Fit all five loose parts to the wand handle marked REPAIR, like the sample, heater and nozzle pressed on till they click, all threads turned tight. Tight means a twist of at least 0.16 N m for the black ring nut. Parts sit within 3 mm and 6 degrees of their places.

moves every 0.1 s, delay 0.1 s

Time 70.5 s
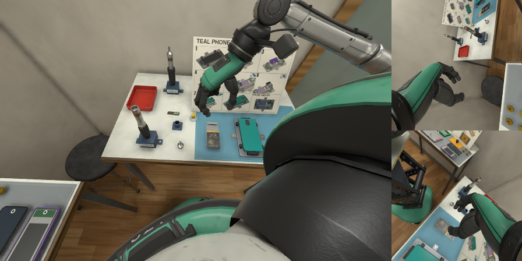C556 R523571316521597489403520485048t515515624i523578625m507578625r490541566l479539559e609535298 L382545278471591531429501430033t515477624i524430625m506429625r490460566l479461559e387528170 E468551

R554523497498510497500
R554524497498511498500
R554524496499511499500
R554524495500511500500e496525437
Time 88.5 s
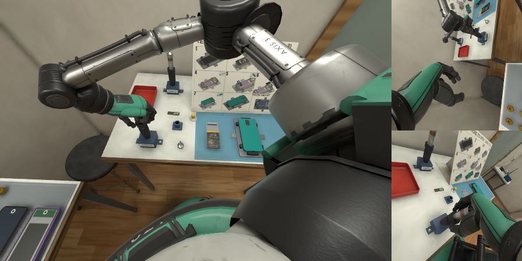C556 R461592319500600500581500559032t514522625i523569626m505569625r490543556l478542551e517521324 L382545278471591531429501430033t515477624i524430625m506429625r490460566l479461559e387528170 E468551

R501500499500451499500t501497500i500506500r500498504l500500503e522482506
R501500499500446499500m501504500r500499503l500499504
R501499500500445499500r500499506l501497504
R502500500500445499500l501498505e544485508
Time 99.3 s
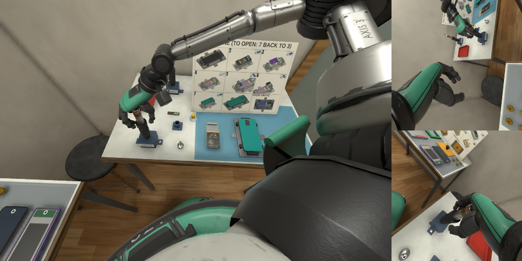C556 R461593319500600500405500469042t514518624i524575625m506576625r490541566l478539559e561513329 L381546278471591531429501430033t515477624i524430625m506429625r490460566l479461559e387528170 E468551

R499499499500450499500e472523506
R498499500500446500500
R498499500499444500500e452513502
R499500499499444499500
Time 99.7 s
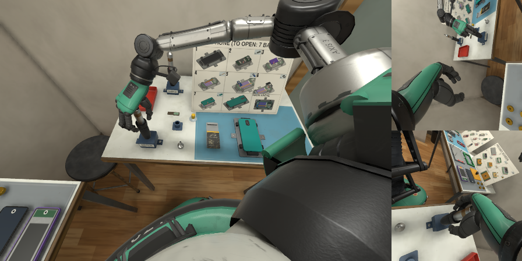C556 R461593319500600501443500418042t514518624i524575625m506576625r490541566l478539559e552524332 L381546278471591531429501430033t515477624i524430625m506429625r490460566l479461559e387528170 E468551

R499500499500444499500e447504494
R499499500501444499500
R499499500501444499500e451497487
R500500499501444499500
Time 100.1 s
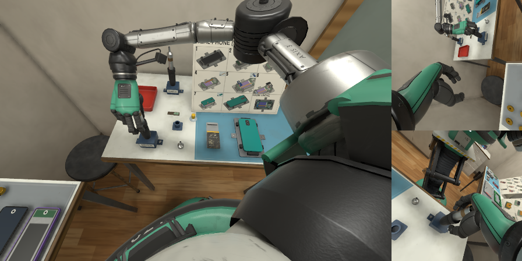C556 R460593319499600499517499401042t514518624i524575625m506576625r490541566l478539559e532527330 L381546278471591531429501430033t515477624i524430625m506429625r490460566l479461559e387528170 E468551

R499499500502444499500
R499500500502444498500e469492486
R500499500502449498500
R500499500502458499500
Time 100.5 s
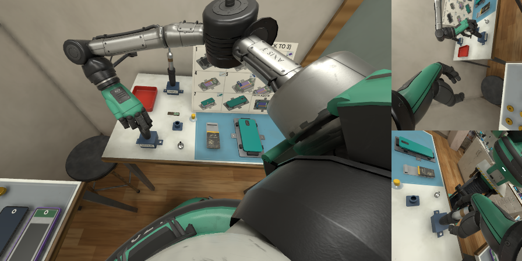C555 R460593318499600498581500442042t514518624i524575625m506576625r490541566l478539559e517526325 L381546278471591530429501430033t515477624i524430625m506429625r490460566l479461559e387528170 E468551

R500499501502472500500
R500500501502487500500
hold
hold
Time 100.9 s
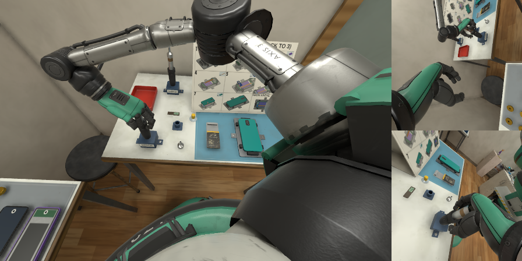C556 R460593318500600499598500480042t514518624i524575625m506576625r490541566l478539559e514523323 L381546278471591531429501430033t515477624i524430625m506429625r490460566l479461559e387528171 E468551

hold
R500500500500501500500t501503500i500498500m500497500
R501500500500502500500t501505500i500496500m500495500
R501500500500503500500
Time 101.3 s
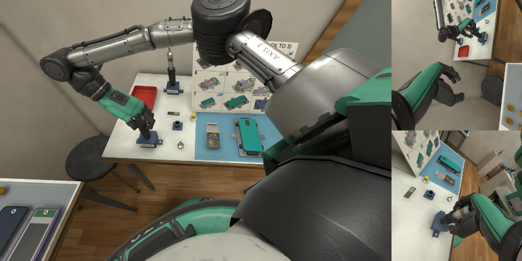C556 R460593318500600500598500479040t515519624i524574625m506574625r490541566l478539559e514523323 L381546278471591531429501430033t515477624i524430625m506429625r490460566l479461559e387528170 E468551

R500499500500503500500t500504500i500496500m500495500
R500499500500504500500t500504500i500496500m500495500
R500500500500505500500t500504500m500495500
R500500500500509500500t500504500i499501500m501500500e500498500
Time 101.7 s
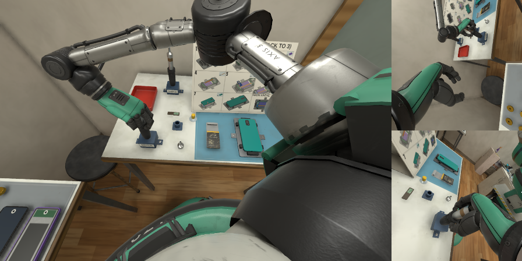C556 R460593319500600500597500475031t515524624i524570625m506569626r490541566l478539559e514524323 L381546278471591531429501430033t515477624i524430625m506429625r490460566l479461559e387528170 E468551

R500500500500514500500t500503499i499499500m500498499
R500500501500521500500t501508498i499497499m500496498r500500498l500500498
R500500501500529501500t502510498i499493499m500493498r500500497l501500497
R500500501500540501500t502510498m500494498e517505508
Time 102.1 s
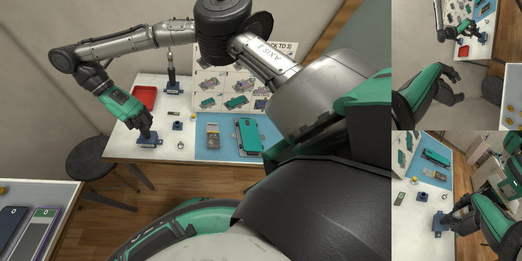C556 R460593319500600500588500453029t514525624i524570625m506569625r490541565l478539558e515524324 L381546278471591531429501430033t515477624i524430625m506429625r490460566l479461559e387528171 E468551

R501500501500549501500t502510498m500494498r500500497l501501498
R501500501500554501500r500500497l501500498e534503513
R501501501500555501500l500500498
R502501501500555501500r500500497l500500498e547499512
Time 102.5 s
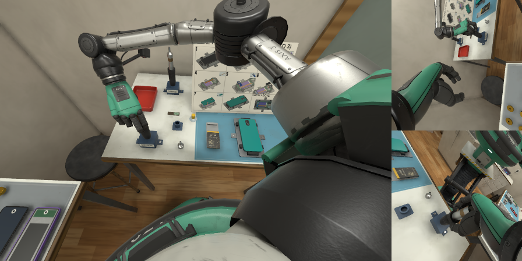C556 R460593319500600500540500408029t515525624i524569625m506568625r490541561l479540555e524526328 L381546278471591531429501430033t515477624i524430625m506429625r490460566l479461559e387528170 E468551

R502501501500555501500
R502501500500555501500r500501497l500501498e552495507
R502501500500555502500
R502501500500555502500e549489500
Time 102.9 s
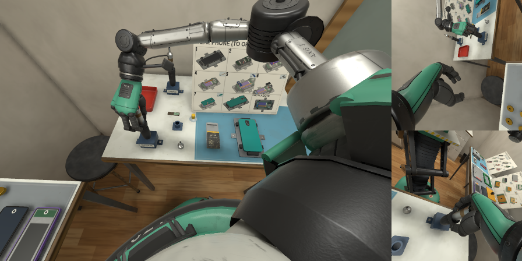C556 R460593319501600500465501406028t514525624i523569625m506568625r491541558l479540553e542526332 L381546278471591531429501430033t515477624i524430625m506429625r490460566l479461559e387528170 E468551

R502501500500555501500t503511498i500495499r499501498l500501498
R502501499500550501500e534477494
R502501499501545501500e520469493
R502501499501539501500e507459491
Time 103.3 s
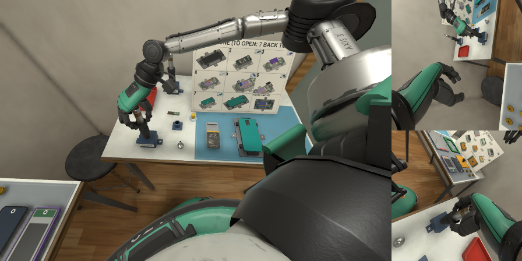C556 R461593320500600500412500453028t514525624i524569625m506568625r490542556l478542551e559520331 L381546278471591531429501430033t515477624i524430625m506429625r490460566l479461559e387529171 E468551

R502502500501534501500
R502501500501530501500e497474493
R502501499501529500500e502494498
R501502498500531500500e507517504
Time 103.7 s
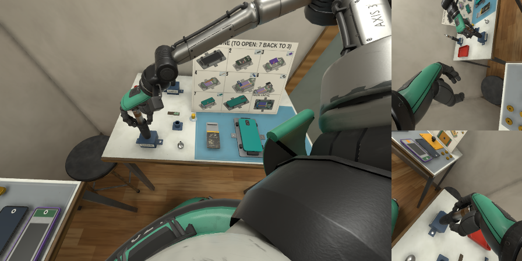C555 R461593319500600500400500498028t515526624i524569625m506568625r490542556l478542551e560506328 L381546278471591531429501430033t515477624i524430625m506429625r490460566l479461559e387528171 E468551

R501502499501538500500e505530507 Le500500500
R501501499501544501500
R500500499501550501500
R499500499501553501500
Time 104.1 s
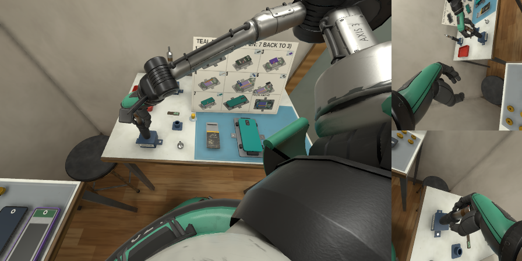C556 R461593319500600499413501549028t515526624i524570625m506568625r490542556l478542551e561514329 L381545278471591531429501430033t515477624i524430625m506429625r490460566l479461559e387528170 E468551

R499500499502555501500e452503504
R499500499502555501500t503511498m499495499r500501500
R498500499501555500500e443502496
R498500499501555500500e446504493
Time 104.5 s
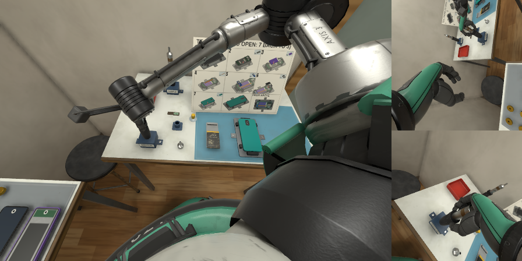C555 R461593319499600499471500596028t515525625i524569625m506568625r490542556l478542551e544517331 L381546278471591531429501430033t515477624i524430625m506429625r490460566l479461559e387528171 E468551

R498499499501554500500
R498500499501554500500e455500487
R498500499500555500500e458491484
R498499500500554500500t505511497
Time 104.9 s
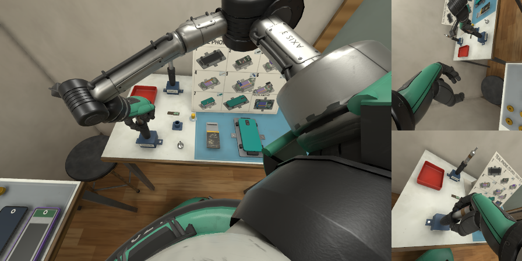C556 R461593318499600500545501589028t514525625i524569625m505568625r490543556l478542551e526519328 L381545278471591531429501430033t515477624i524430625m506429625r490460566l479461559e387528170 E468551

R498500500500546499500e477503490
R499500500500536499500e481488488
R499499501500521500500
hold
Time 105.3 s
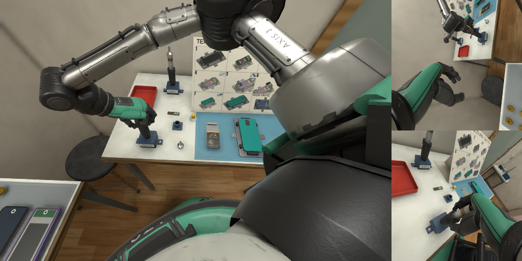C556 R461593318500600500587500549028t516526624i524570625m505568625r490543556l478542551e515516323 L381546278471591531429501430033t515477624i524430625m506429625r490460566l479461559e387528170 E468551

hold
R499499501500500500500t502510498i499493499
hold
hold
R499499501500498500500t501505499i499497499m500497499
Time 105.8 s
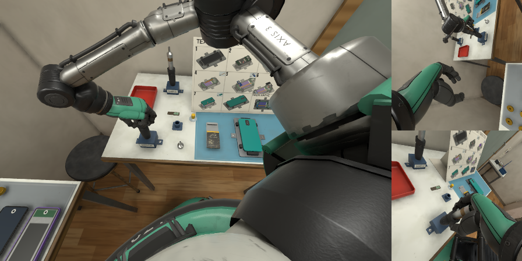C556 R461593318500600500589500546028t516526624i524570626m505568625r490543556l478542551e514515322 L381546278471591531429501430033t515477624i524430625m506429625r490460566l479461559e387528170 E468551

R499500501500497500500t501500500i500500499m500499500
R499500501500494499500t500499500i500501500m500501500e499494498
R500499501500490499500t501498500i500502500m500502500
R500499501500480500500t501498500i500502500m500502500
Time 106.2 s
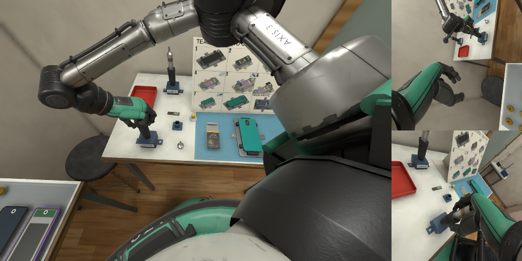C556 R461593318500600500586500550031t515525624i524571625m505570626r490543556l478542551e514514322 L381546278471591531429501430033t515477624i524430625m506429625r490460566l479461559e387528170 E468551

R500500500500471500500t501497500i500503500m500502500
R500500500500459499500t500495500i500504500m500505500r500500503l500499503
R501499500500450499500t499496500i500503500m501505499r500499504e522482505
R501499500500445499500t499497500m501503499r500498507l501498506
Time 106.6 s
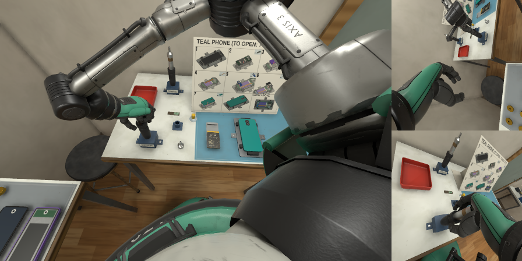C556 R461593319500600500555500583039t516521624i524575626m505574626r490542558l478541552e517510322 L381546278471591531429501430033t515477624i524430625m506429625r490460566l479461559e387528170 E468551

R501499500500445500500l500499504e536481507
R501501500500445500500r500501503l500500503
R501500500500445499500r500500502l500500502e546488507
R501500500500445499500r500500502
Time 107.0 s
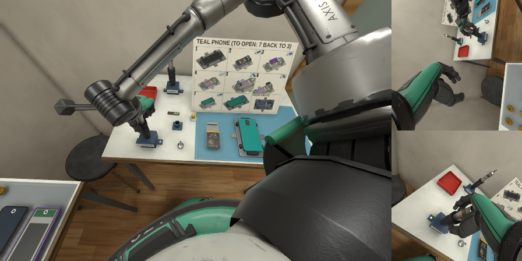C556 R461593318500600500481500598042t515519624i524576625m506576625r490541563l478540557e531503325 L381546278471591531429501430033t515477624i524430625m506429625r490460566l479461559e387528170 E468551

R501500500500445500500e557507508
R502500500500445500500l501500501e560520508
R502501501499446499500r500499501
R501501502499454499500
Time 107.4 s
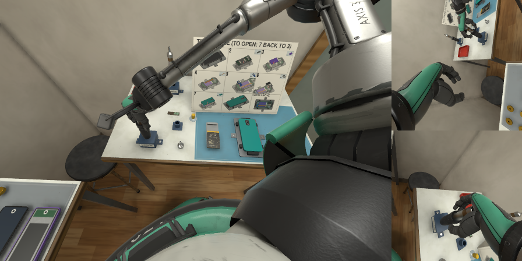C556 R461593318501600501418500557042t515519624i524576625m506576625r490541565l479540559e551505328 L381546278471591531429501430033t515477624i524430625m506429625r490460566l479461559e387528170 E468551

R500499502499464500500l500500501
R500500500499470500500
R500499501499471500500
R500499501499472500500e503507502
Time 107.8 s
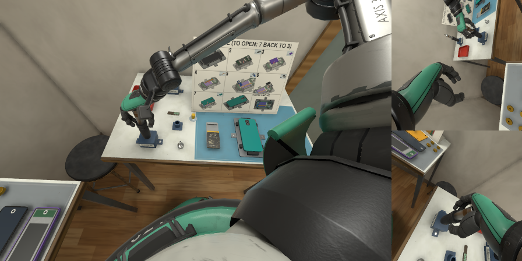C556 R462593318501600500400501509042t515519624i524576625m506576625r490540566l479539560e559503327 L382545278471591531429501430033t515477624i524430625m506429625r490460566l479461559e387528170 E468551

R500499501500473500500e510527507
R501501500499473500500e512541510
R500501500499471500500e507546509
R500499501499463500500e499545507
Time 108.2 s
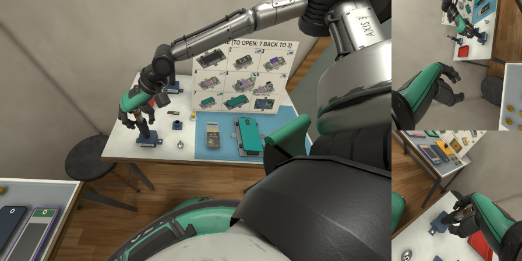C556 R461593318500600500404500472042t515519624i524576625m506576625r490540566l479540560e561511329 L382545278471591530429501430033t515477624i524430625m506429625r490460566l479461559e387528170 E468551

R501501500500453499500
R500498500500447500500
R499501499499444500500
R498499501499444500500e450510502
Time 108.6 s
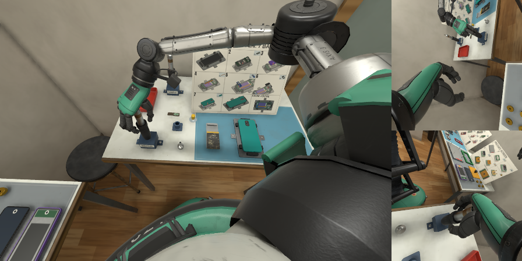C555 R461594319500600500440500420042t515519624i524576625m506576625r490540566l479540560e555527332 L381546278471591531429501430033t515477624i524430625m506429625r490460566l479461559e387528170 E468551

R498500501500444499500
R499500501501444499500
R499499500501444499500e448495490
R499499500501444499500
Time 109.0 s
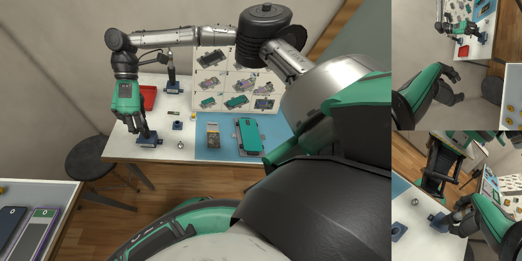C556 R461593319499600499513499401042t515519624i524576625m506576625r490540566l479540560e537529331 L382545278471591530429501430033t515477624i524430625m506429625r490460566l479461559e387528170 E468551

R499499500502444499500e456490486
R499499501502444499500
R499499501502445499500e471489487
R500500501502452498500
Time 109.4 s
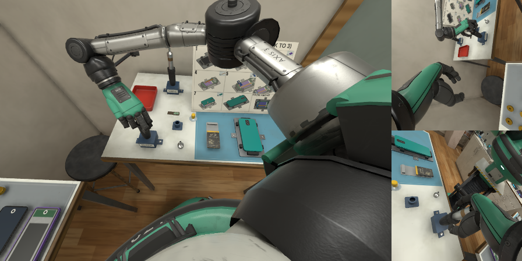C556 R461593319499600498579500438042t515519624i524576625m506576625r490540566l479540560e520527326 L382545278471591531429501430033t515477624i524430625m506429625r490460566l479461559e387528170 E468551

R500499501503461499500
R500500501502476499500
R500499501
hold
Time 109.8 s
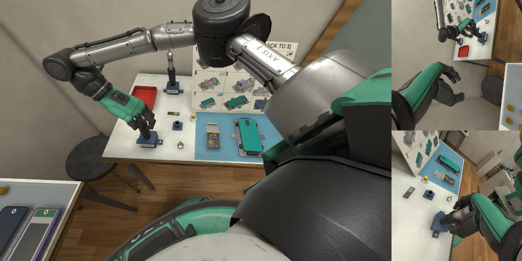C555 R461593319500600499598500480042t515519624i524576625m506576625r490540566l479540560e514525323 L381546278471591531429501430033t515477624i524430625m506429625r490460566l479461559e387528171 E468551

hold
hold
R500500500501501500500t500505500i500495500m500496500
R500500500500502500500
R500500500500503501500i500495500m500496500
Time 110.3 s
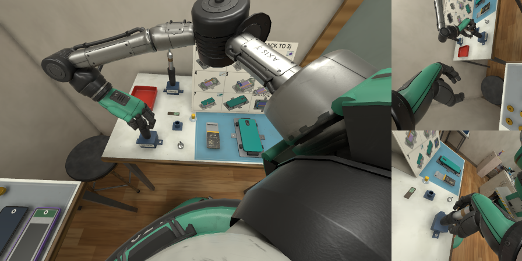C556 R461593319500600500598499480041t515520624i524575625m506575625r490540566l479540560e514525323 L381546278471591531429501430033t515477624i524430625m506429625r490460566l479461559e387528170 E468551

R500499500500503501500t500504500i500495500m500496500
R500499500500504500500i500495500m500496500
R500500500500505500500t499504500i499499500m500496500
R500500500500509500500t500502500i499498500m501500500
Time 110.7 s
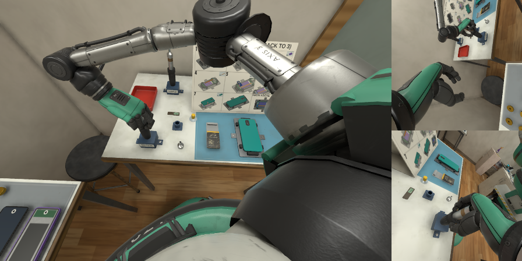C556 R460593319500600500597500476031t515524624i524569626m506570625r490540566l479540560e514525323 L381546278471591531429501430033t515477624i524430625m506429625r490460566l479461559e387528170 E468551

R500500500500514500500t501506499i499496499m500498499r500500499l500500499e502499501
R501500500500522500500t501510497i499493498m500496498r500500497l500500497
R501500500500530501500t502511497m499495498l501500497
R501500500500542501500t502512497i499493498m500494498r500500497
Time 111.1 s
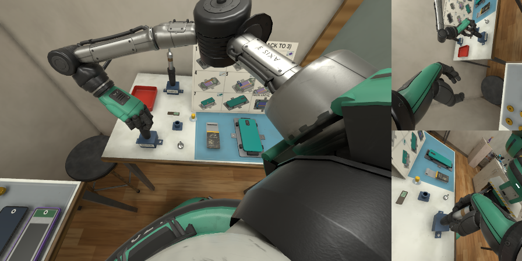C556 R461593319500600500591500458029t515525624i524569626m506569625r490540565l478540558e515525324 L381546278471591531429501430033t515477624i524430625m506429625r490460566l479461559e387528170 E468551

R501500500500551501500m500495499r500500497l501501498e527504511
R501500500500556501500l500500498
R502500500500557501500i499493499r500500497l500500498
R502501500500557501500r500500497l500500498e550500512
